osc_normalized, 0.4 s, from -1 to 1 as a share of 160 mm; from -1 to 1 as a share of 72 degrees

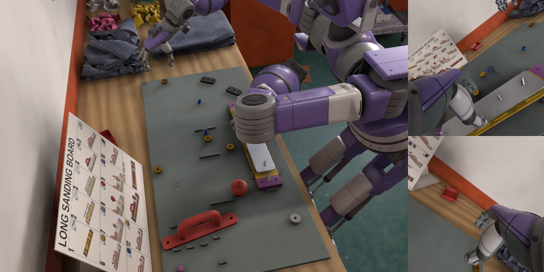R 571 -351 162, 0 0 -100, 100 0 0, 66, tips 15 6 124, 21 87 125, 4 88 125, -13 88 122. L 323 -44 82, 3 -1 -100, -100 2 -3, 67, tips 15 -6 124, 20 -88 125, 4 -88 125, -12 -88 121. Base. Camera 587 812 915, -9 -71 -70, -98 19 -7

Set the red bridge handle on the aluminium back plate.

[0.000, 0.000, 0.000, 0.000, 0.000, 0.000, -0.37, 0.000, 0.000, 0.000, 0.000, 0.000, 0.000, 0.000, 0.000, 0.000, 0.000, 0.000, 0.000, 0.402, 0.285, 0.155, 0.006, 0.001, -0.153, -0.39, 0.000, 0.000, 0.000, 0.000, 0.000, 0.000, 0.000, 0.000, 0.000, 0.000, 0.000, 0.000, 0.000, 0.000, 0.000]
